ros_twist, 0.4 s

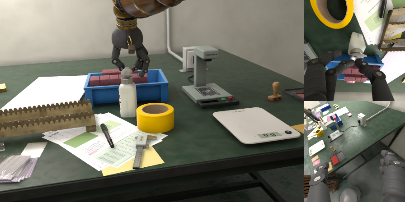R 663 -332 337, 26 71 -65, 86 -47 -17, 126, tips 0 -75 145, 23 74 147, 0 74 147, -23 74 147. L 542 592 156, 31 -2 -95, 8 100 1, 0, tips 0 10 146, 23 -39 147, 0 -6 145, -23 -40 147. Camera -424 717 397, 92 -19 -34, -21 -98 -3

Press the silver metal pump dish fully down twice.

right_twist: {linear: {x: 0.000, y: 0.000, z: 0.000}, angular: {x: 0.00, y: 0.00, z: 0.00}}
right_gripper: {position: 0.126}
right_thumb: {thumb_x: 0.000, thumb_y: 0.000, thumb_z: 0.000}
right_index: {index_x: 0.000, index_y: 0.000, index_z: 0.000}
right_middle: {middle_x: 0.000, middle_y: 0.000, middle_z: 0.000}
right_ring: {ring_x: 0.000, ring_y: 0.000, ring_z: 0.000}
left_twist: {linear: {x: 0.001, y: 0.000, z: 0.039}, angular: {x: 0.00, y: 0.01, z: 0.00}}
left_gripper: {position: 0.004}
left_thumb: {thumb_x: 0.000, thumb_y: -0.011, thumb_z: -0.009}
left_index: {index_x: 0.000, index_y: 0.000, index_z: 0.000}
left_middle: {middle_x: 0.000, middle_y: 0.000, middle_z: 0.000}
left_ring: {ring_x: 0.000, ring_y: 0.000, ring_z: 0.000}
